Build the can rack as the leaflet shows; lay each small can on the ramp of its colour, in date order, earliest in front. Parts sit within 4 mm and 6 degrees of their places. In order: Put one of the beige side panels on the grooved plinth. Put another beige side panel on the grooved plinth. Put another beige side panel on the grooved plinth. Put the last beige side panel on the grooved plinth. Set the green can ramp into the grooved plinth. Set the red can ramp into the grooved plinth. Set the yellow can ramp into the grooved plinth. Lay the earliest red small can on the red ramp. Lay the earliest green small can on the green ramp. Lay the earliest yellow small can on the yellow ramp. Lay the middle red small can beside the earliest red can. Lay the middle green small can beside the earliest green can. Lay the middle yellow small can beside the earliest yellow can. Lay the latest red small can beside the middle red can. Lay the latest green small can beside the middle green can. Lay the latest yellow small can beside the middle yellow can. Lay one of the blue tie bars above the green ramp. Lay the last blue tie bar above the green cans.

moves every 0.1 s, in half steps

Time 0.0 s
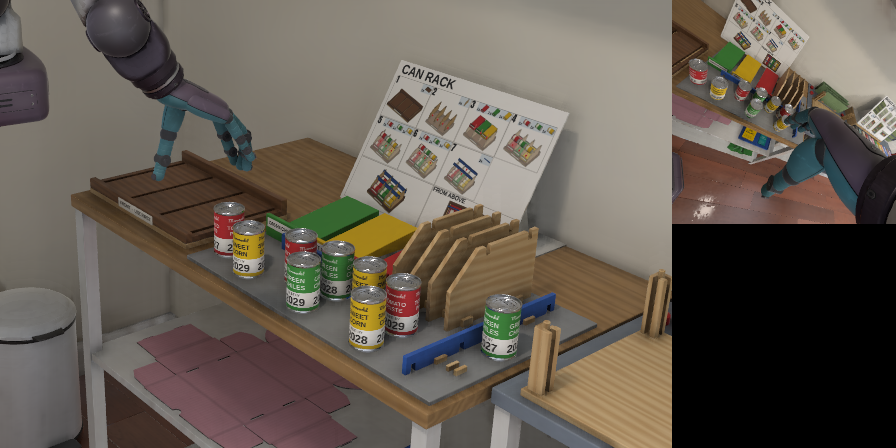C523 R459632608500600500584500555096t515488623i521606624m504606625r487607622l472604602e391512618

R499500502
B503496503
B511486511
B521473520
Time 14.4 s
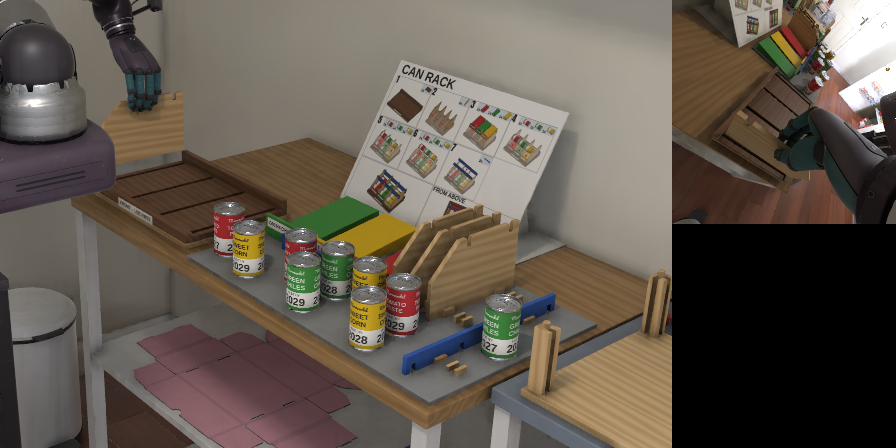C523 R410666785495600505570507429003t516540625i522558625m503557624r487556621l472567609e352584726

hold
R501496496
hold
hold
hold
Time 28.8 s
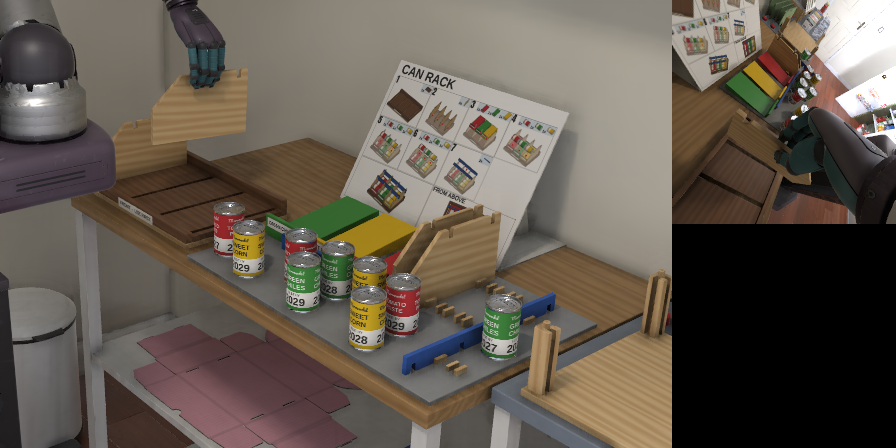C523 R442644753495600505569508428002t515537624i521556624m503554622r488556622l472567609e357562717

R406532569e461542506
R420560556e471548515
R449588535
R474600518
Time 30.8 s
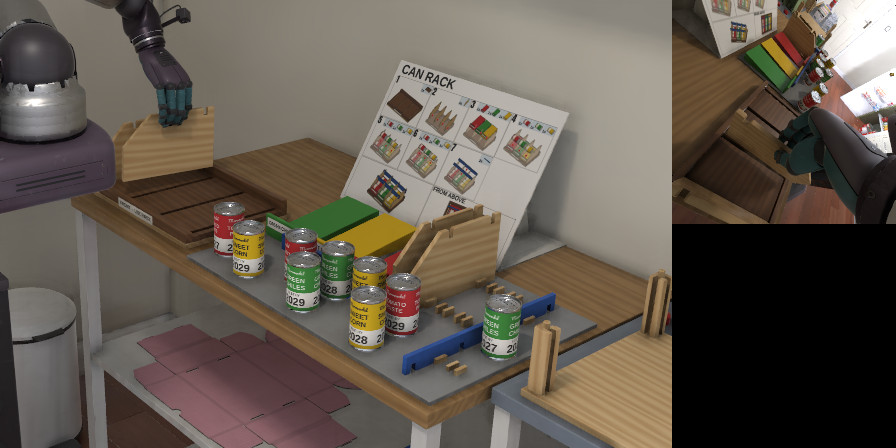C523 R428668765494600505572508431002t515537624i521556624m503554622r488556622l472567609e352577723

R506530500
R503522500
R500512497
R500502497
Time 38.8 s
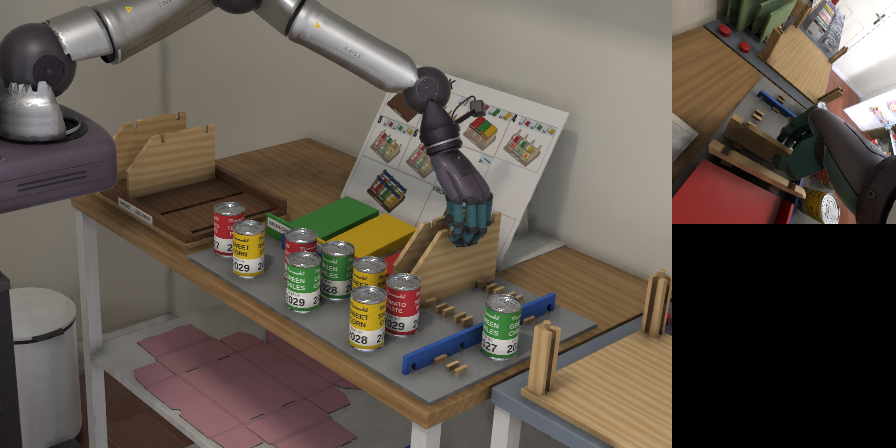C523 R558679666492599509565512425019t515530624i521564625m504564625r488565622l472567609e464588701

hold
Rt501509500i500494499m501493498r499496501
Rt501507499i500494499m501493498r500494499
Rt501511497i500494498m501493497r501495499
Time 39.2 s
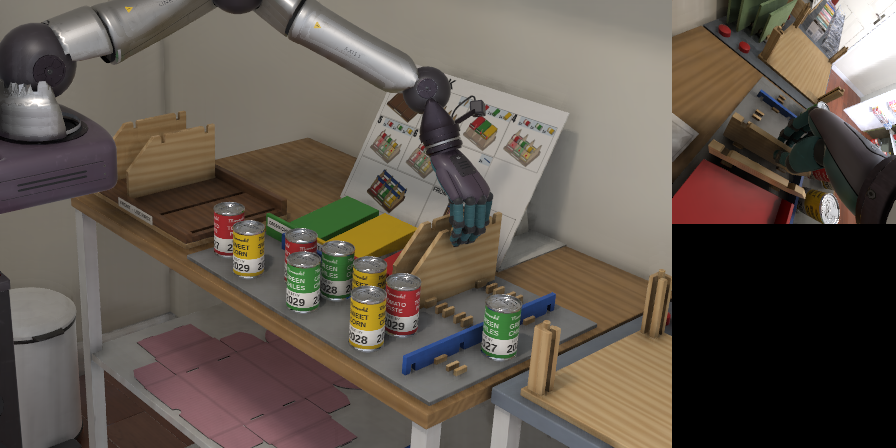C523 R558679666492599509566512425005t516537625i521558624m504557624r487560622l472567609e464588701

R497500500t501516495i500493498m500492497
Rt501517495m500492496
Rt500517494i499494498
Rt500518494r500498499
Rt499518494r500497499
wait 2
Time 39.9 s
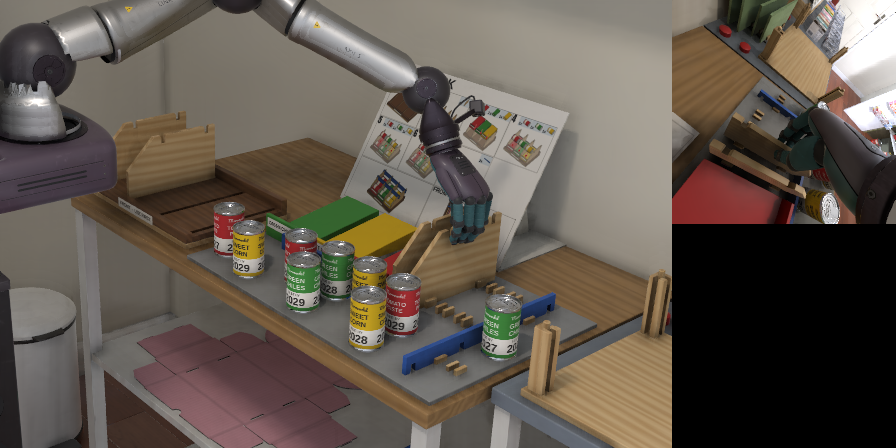C523 R558679667492599509566512426003t515539625i521557624m504556623r487557622l472567609e463588701

R497482497
R497460497
R498428499
R500402500
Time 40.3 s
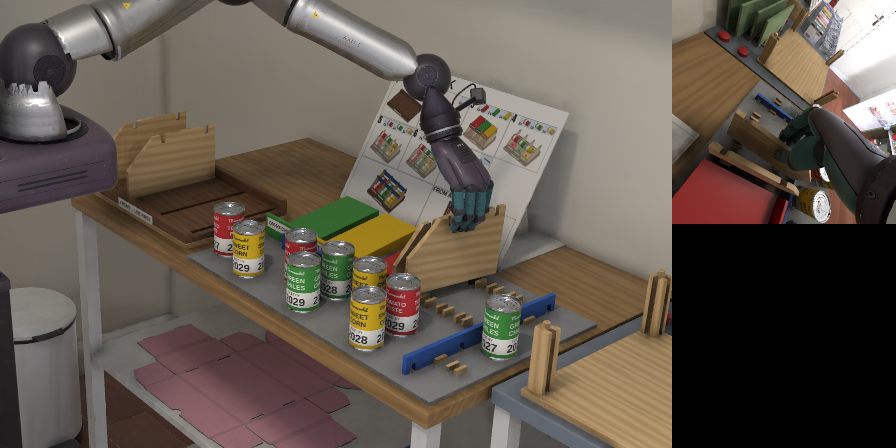C523 R558672667492599509566512425003t516539625i521558625m504556623r487555621l472567609e462584701

R500382500
R497372500
R488370505
R471380515
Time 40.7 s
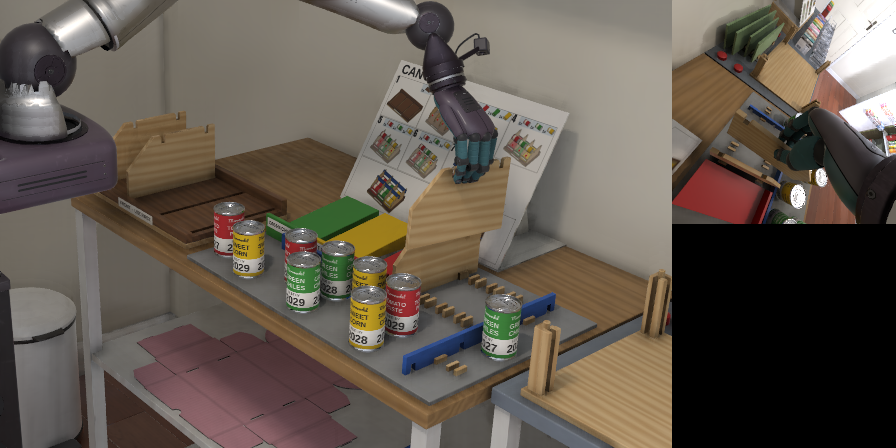C523 R557650667492599509565512425003t516539625i521558625m504556623r487555621l472567609e458574699

R442412537e437444530
R415450556500498500500
R396480572
R391494575498498499500
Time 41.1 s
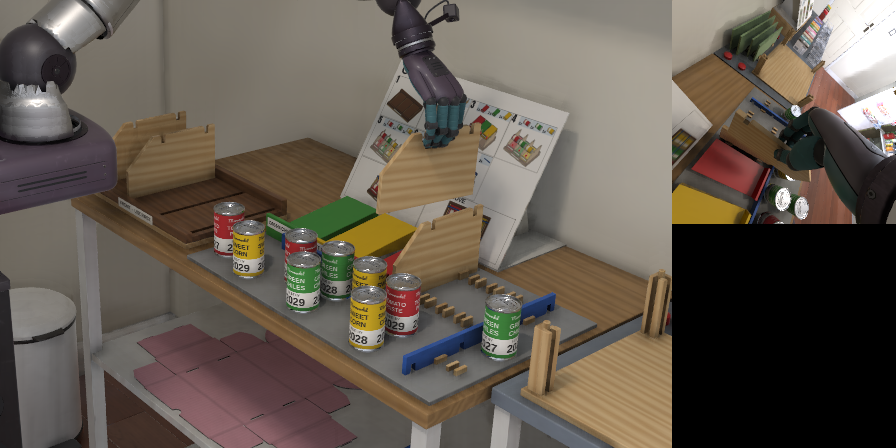C523 R544642677493599509566512426003t516539625i521558625m504556623r487555621l472567609e445564706

R388500575
R388502575
R389502574
R389502574499498502500
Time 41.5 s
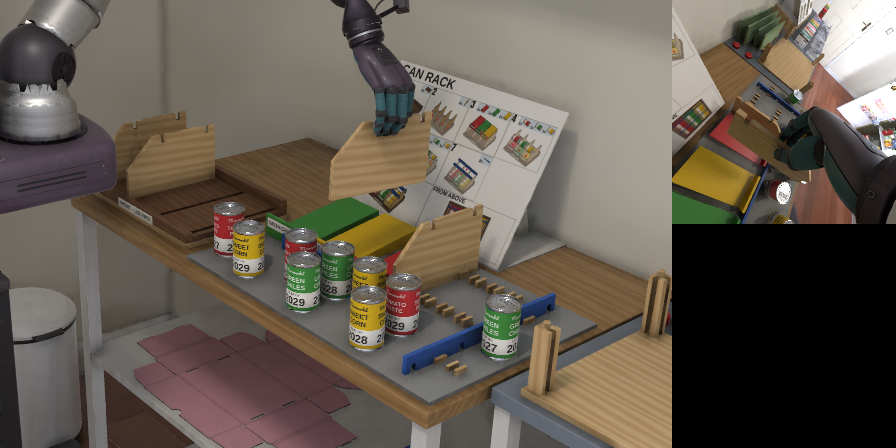C523 R524642690493599508567511426003t516539625i521558625m504556623r487555621l472567609e427558714

R389502574497498500500e392488536
R388502575e390494532
R388502575e390496527
R389502574500498500500e393496516
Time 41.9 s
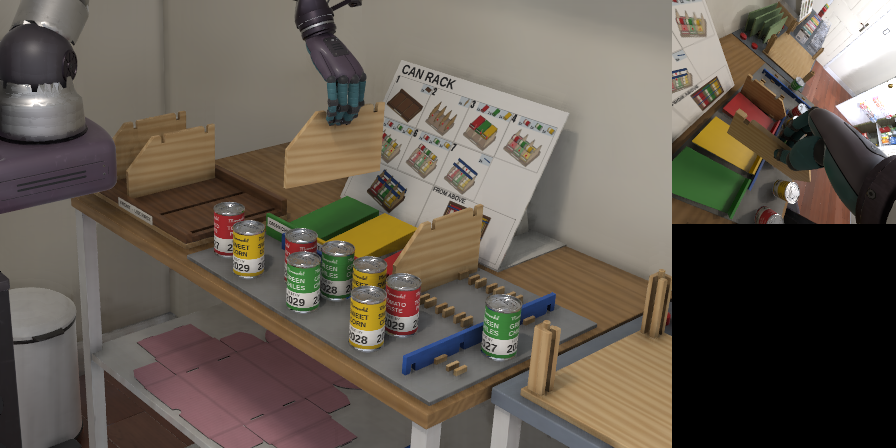C523 R505642704494600507567509427003t516539625i521558625m504556623r487555621l472567609e408556720

R391502572
R391502572500498500500
R391502572
R389502571497498500500
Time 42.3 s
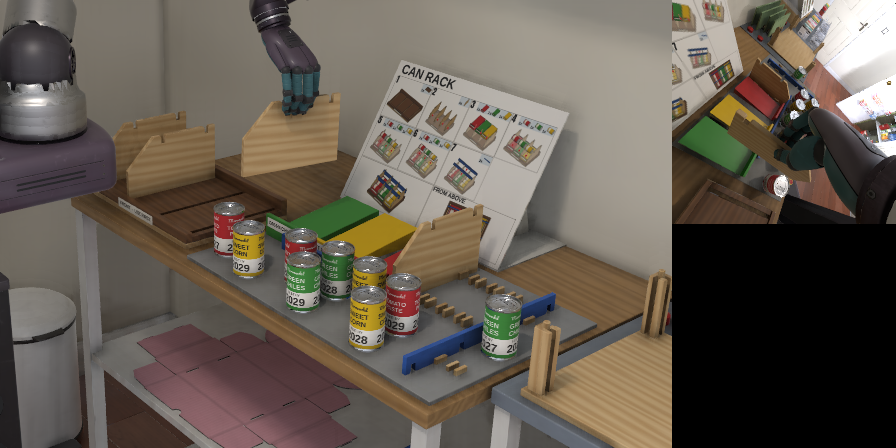C523 R486643717494600507568509427003t516539625i521558625m504556623r487555621l472567609e389555721

R391502572
R389502574
R389502574
R389502574500498500500
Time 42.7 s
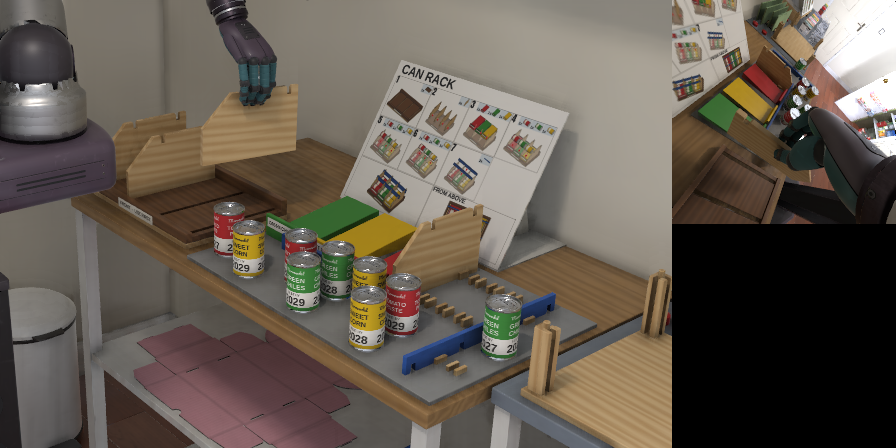C523 R467644730495600506569508428003t516539625i521558625m504556623r487555621l472567609e372557719

R391502572
R393508572500498500500e425526486
R403532564e439536497
R417560553
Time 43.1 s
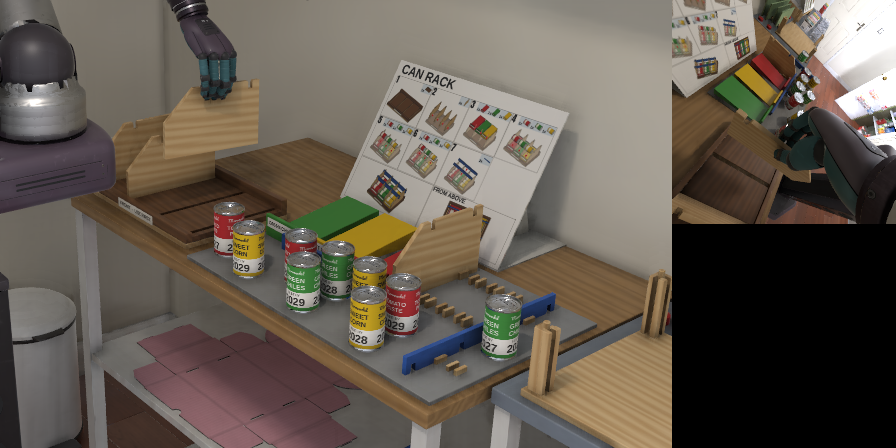C523 R449647742495600505569507428003t516539625i521558625m504556623r487555621l472567609e359561717

R447588534499498502500
R474600515
R493590502
R500568497
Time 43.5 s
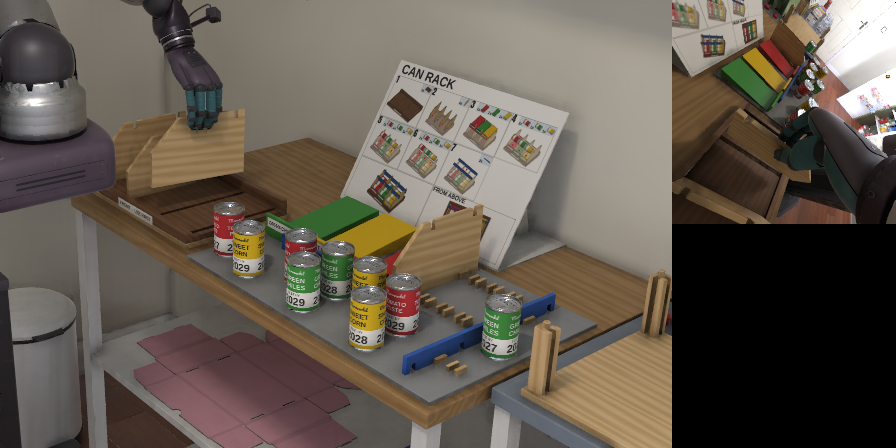C523 R444663746495600504570507429003t516539625i521558625m504556623r487555621l472567609e356570721

R501538496
hold
hold
hold
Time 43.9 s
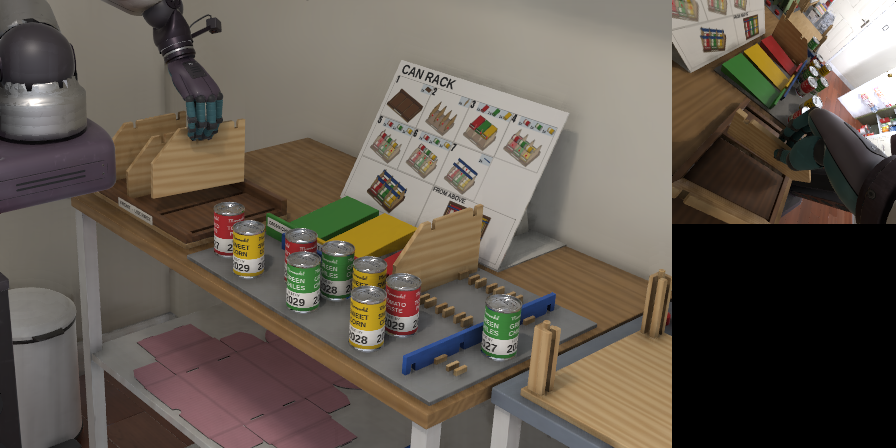C523 R444667746495600505570507429003t516539625i521558625m504556623r487555621l472567609e357572723

R500498497
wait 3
R501498496
hold
hold
R504506501503496503500
R506514505505490504500
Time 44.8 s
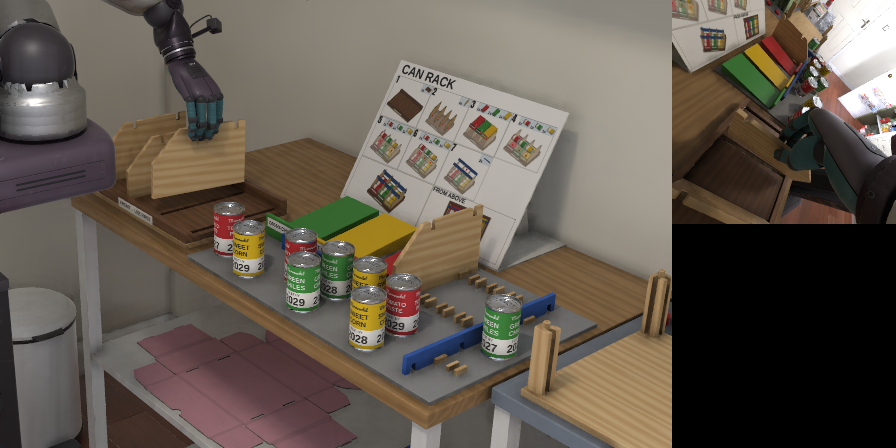C523 R444667746494600505570507429003t516539625i521558625m504556623r487555621l472567609e357572723

R507524504
R504528501
R501522498
hold
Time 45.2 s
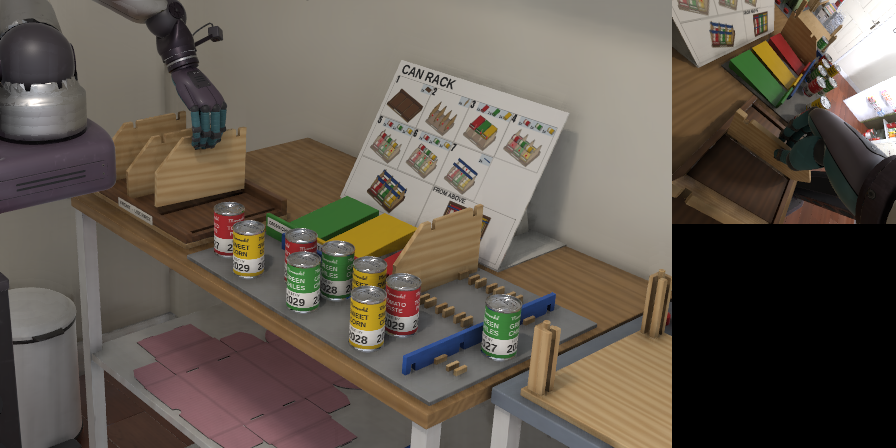C523 R445672747493600506573510432003t516539625i521558625m504556623r487555621l472567609e359573725

hold
hold
R501502498499500502500
R502504501499498502500
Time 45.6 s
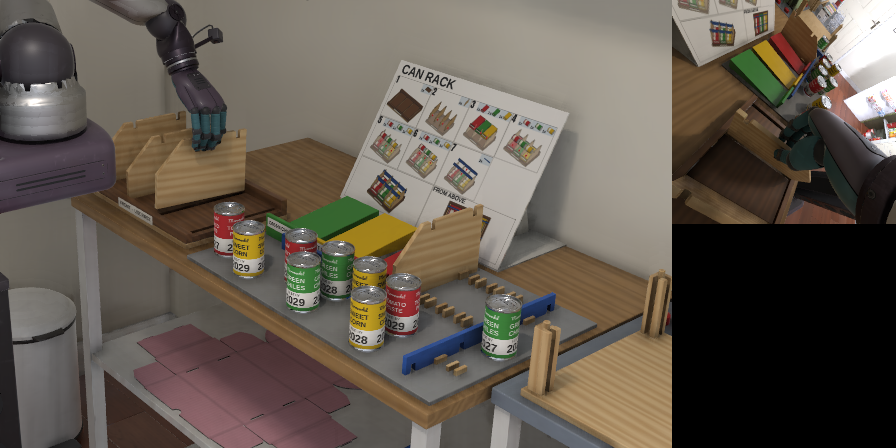C523 R445672747493600506573510432003t516539625i521558625m504556623r487555621l472567609e359573725

R502508501
R501508498
R500510497
R500510497
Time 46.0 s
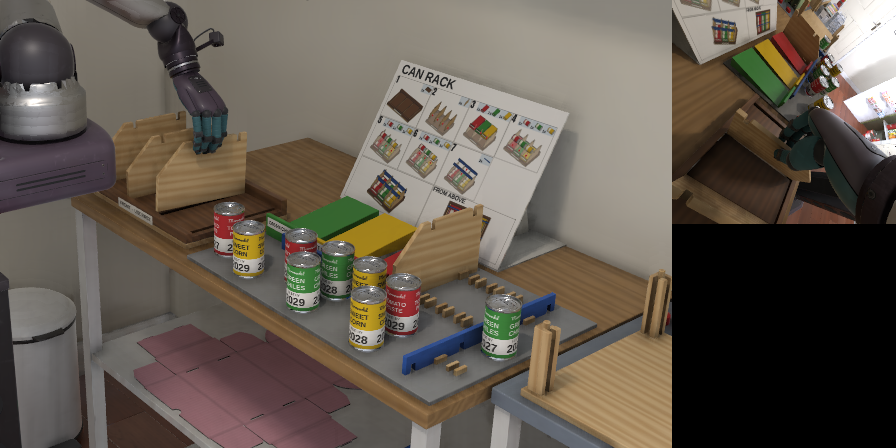C523 R446674747492600505573510433003t516539625i521558625m504556623r487555621l472567609e360574726

R500512497
R500512497501500498500
R498512496504500495500
R495510493507500495500
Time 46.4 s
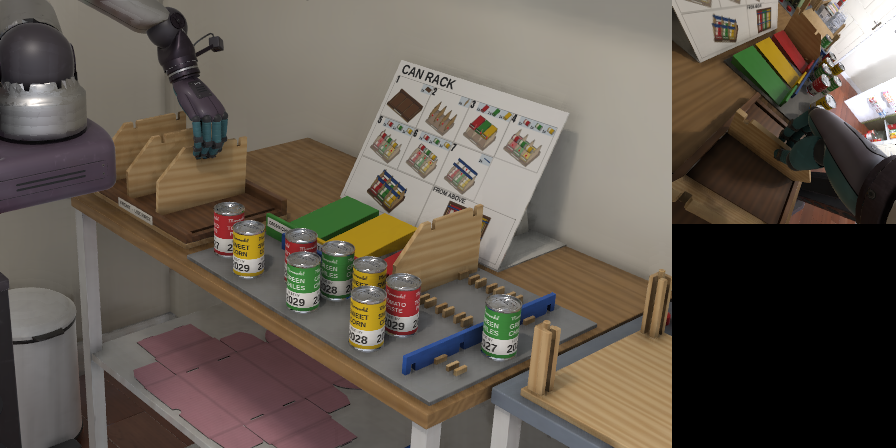C523 R446677747493600506573509433003t516539625i521558625m504556623r488555621l472567609e360576726

R495506493
hold
R501500498501500498500
hold
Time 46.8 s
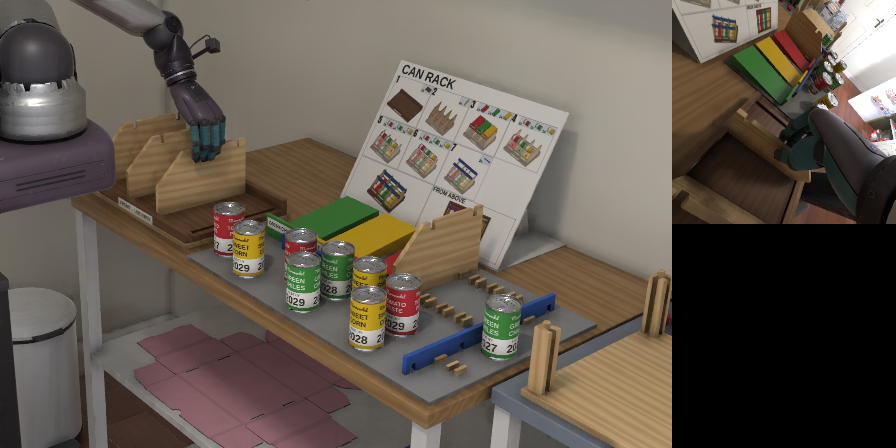C523 R445677747494599508574510433003t516539625i521558625m504556623r488555621l472567609e359576726

hold
Rt498504498i500494498m500494497r500501500
Rt499501499i500498499m500498499
R501498498t500499500i500501500m500501500l500501500
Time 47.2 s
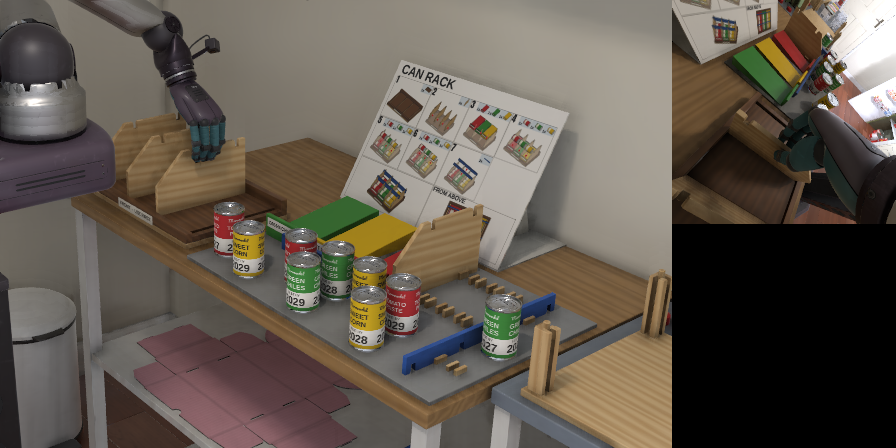C523 R445678747495600508574510433004t515537625i521557625m503555623r488556621l472567609e358576726

R500492497t501499500i500504501m500504501r500503500l500504500
R500476497t501497500i500506501m500506501r500505500l500506500
R501456496t500491499i500509500m500509501r500508500
R509430489t500493499i500505500m500506501l500499500
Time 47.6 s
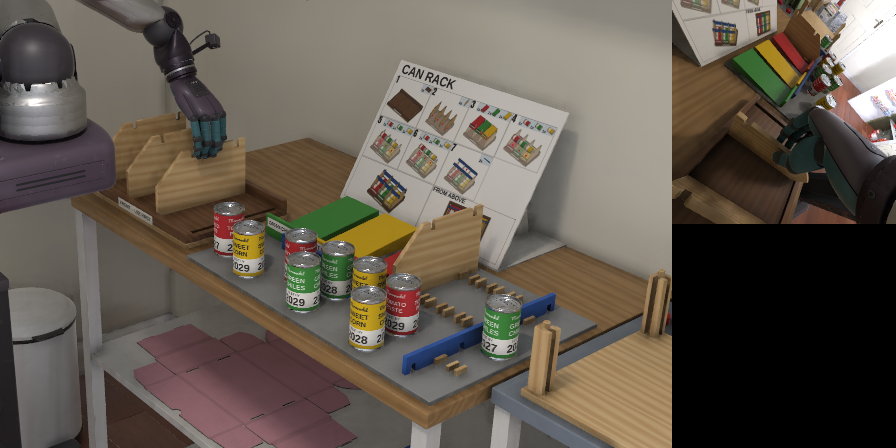C523 R445674747495600508574510433014t516533625i521564625m503562624r487561621l472572609e358574725

R523412480i500501500m500502501l500495500e502456476
R552414461500502500500t500499500i500498500
R577434445499504502500l501497500
R598462432
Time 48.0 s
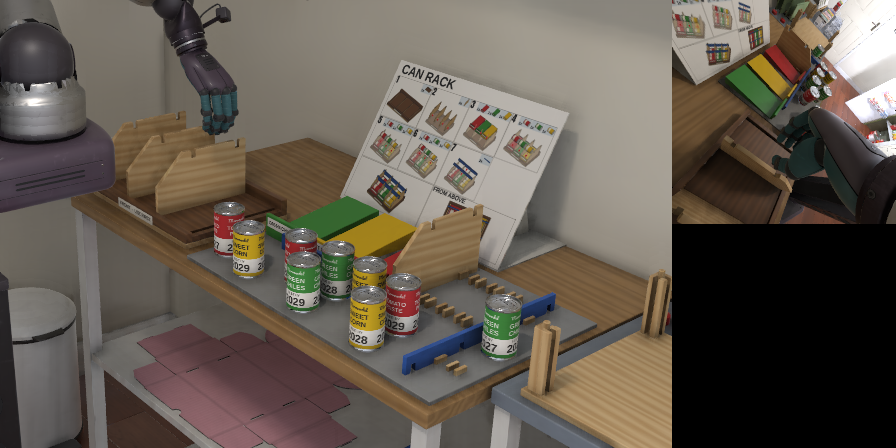C523 R453660742495600508573510432020t515529625i521564625m503564625r487564621l472567609e361566722

R606482425499504502500m501500500
R609494422
R609498422502504501500
R609498422
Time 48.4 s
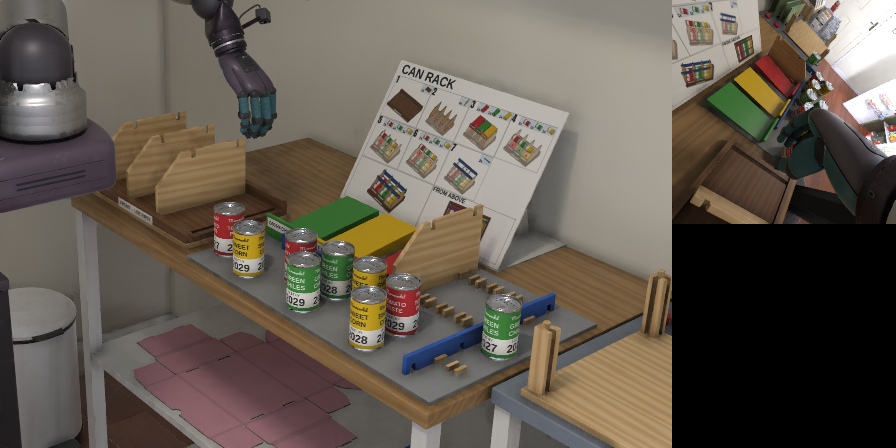C523 R471658729493599508571510431020t515529625i521564625m504564625r487564621l473567609e376563725

R609498422500504500500
R609498422
R609498422500504500500
R608498421e606506499
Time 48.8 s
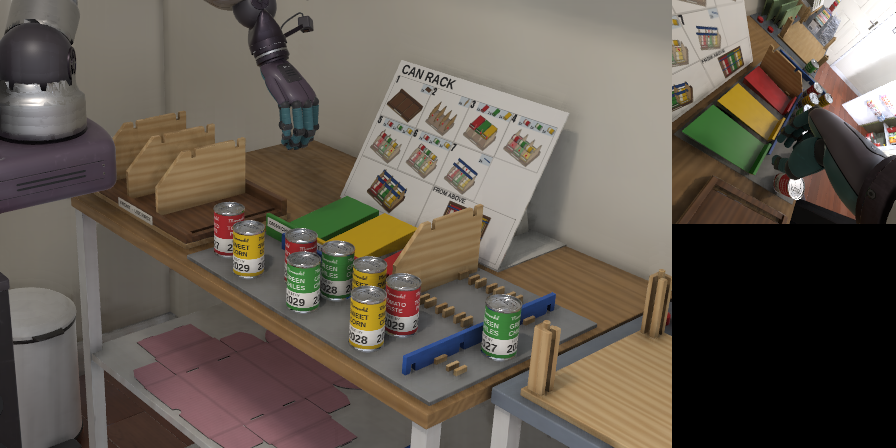C523 R490658716493599508570511429020t515529625i521564625m504564625r487564621l473567609e395561726

R609498422503504500500
R608500421500504500500
R610498421500504500500
R609500422
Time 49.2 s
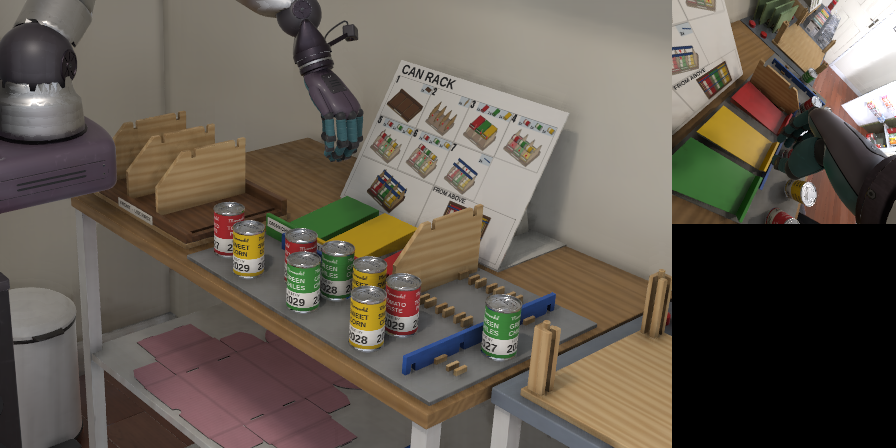C523 R509659703492599509568512428020t515529625i521564625m504564625r487564621l473567609e414563724

R610498421500504500500
R608498421
R609498422500504500500
R608500421
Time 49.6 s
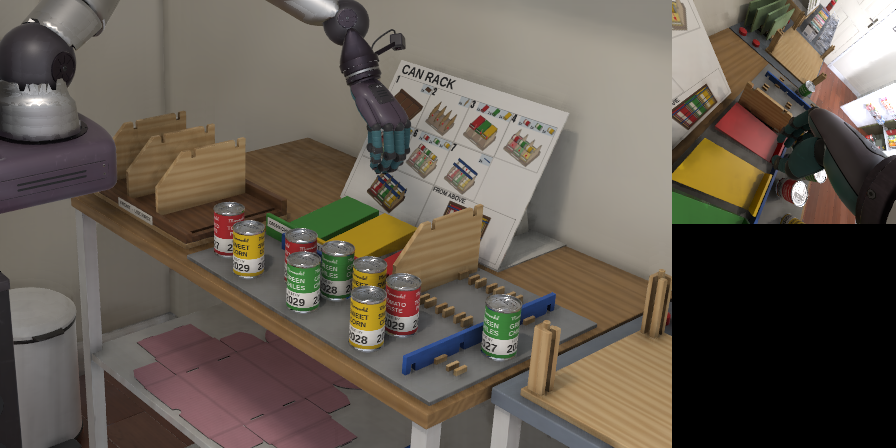C523 R528658690492599508567512427020t515529625i521564625m504564625r487564621l473567609e433566718

R606506423501504498500
R598522429
R585540438
R563548454
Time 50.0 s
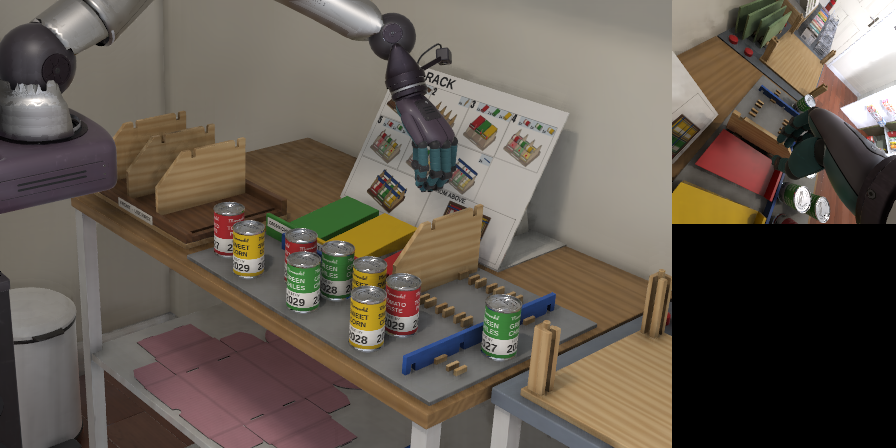C523 R546662678492599509566512426020t515529625i521564625m504564625r487564621l473567609e449573709

R543542468500500500500
R523526483
hold
hold
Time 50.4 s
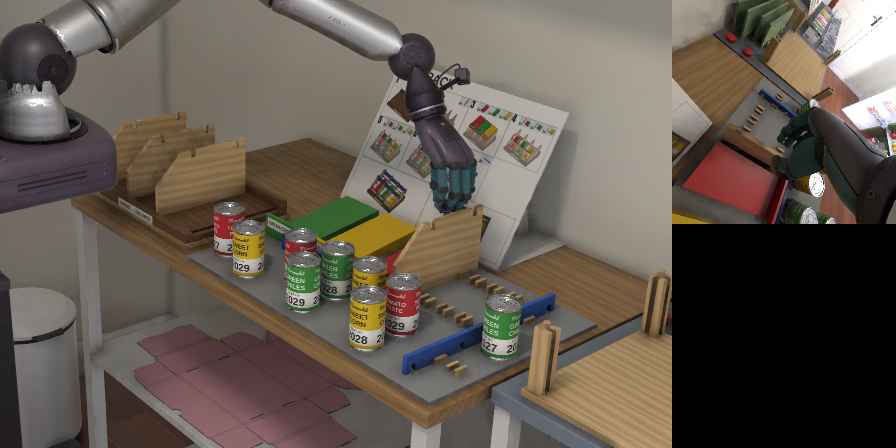C523 R552668674491599509566512426020t515529625i521564625m504564625r487564621l473567609e456578706

hold
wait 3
R497496500
hold
hold
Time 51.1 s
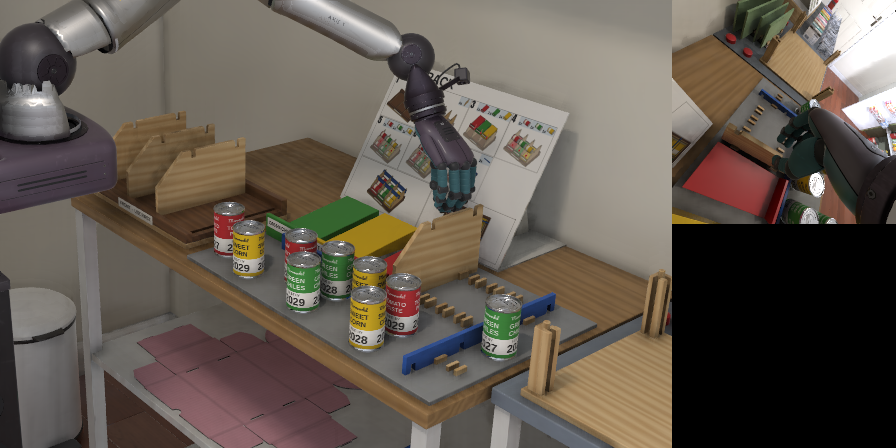C523 R552667674492599509566512426020t515529625i521564625m504564625r487564621l473567609e456578706

hold
R498512499e503516505
R498526499
R498542499
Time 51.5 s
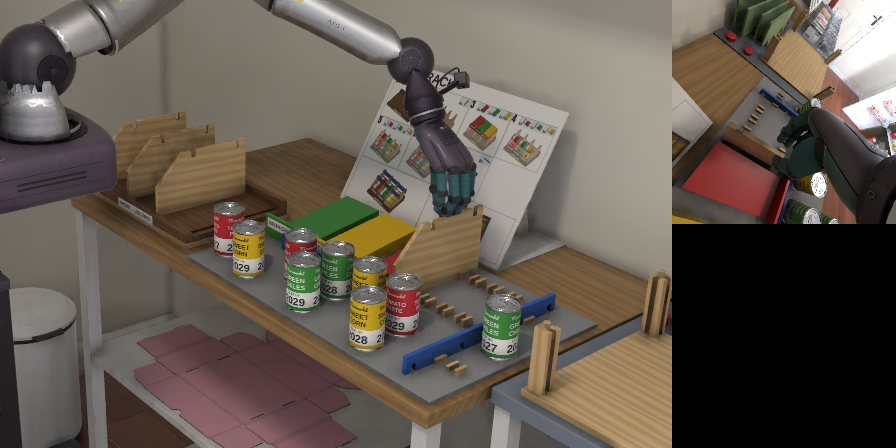C523 R552670674492599509566512425020t515529625i521564625m504564625r487564621l473567609e456580707

R498548499
R498548499
R498540499
R498524499
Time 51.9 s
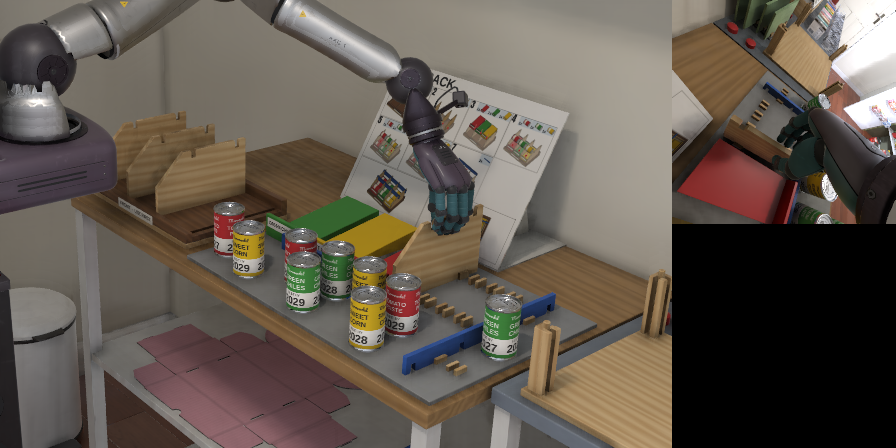C523 R552678674492599509566512425020t515529625i521564625m504564625r487564621l473567609e458585707

R498510499
hold
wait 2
Rt500507500i500496500m499496501r500496501
Rt500510499i500494499m500493498
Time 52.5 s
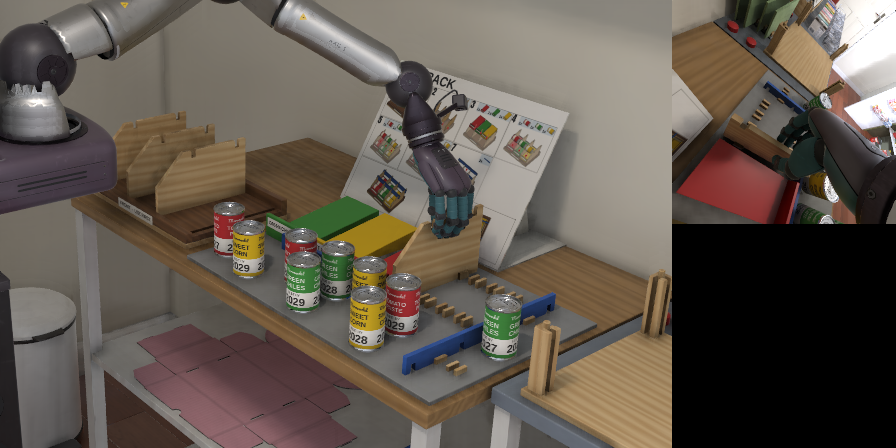C523 R552679674492599509566512426018t515530625i521563625m504563625r487564622l473567609e458585707

Rt501511499i500494499m500492497r500496501
Rt501509498i500493498m500492496r500494499
Rt501509499i500494499m500493497
Rt501513497i500494499m500492497
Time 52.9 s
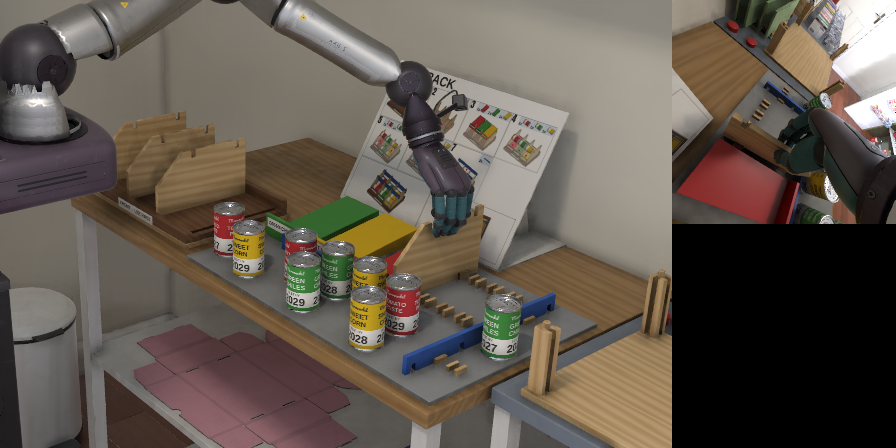C523 R552679674492599509566512426004t516537625i521557624m504557623r487557622l473567609e458585707

Rt501515496i500493498m501492496r500499500
Rt501517494i499491496r500499500
Rt501518494r500498500
Rt500518494r500497500
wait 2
